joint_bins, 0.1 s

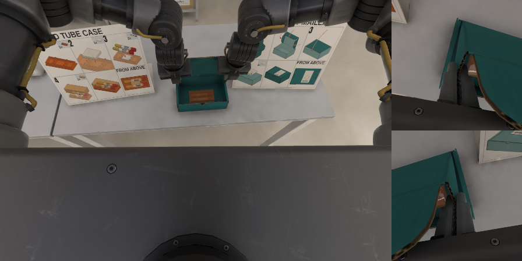R joints 91 19 -112 102 -65 -20 -9, 545 -132 941, 28 2 -96, 2 -100 -2, 3. L joints 92 7 -114 99 -68 -17 8, 530 71 941, 28 2 -96, 12 -99 2, 3. Torso joints 824. Base. Camera 105 0 1493, 35 0 -94, -1 -100 0

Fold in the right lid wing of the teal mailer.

123 127 124 138 129 103 137 10 124 124 121 136 124 107 143 13 129 128 128 128
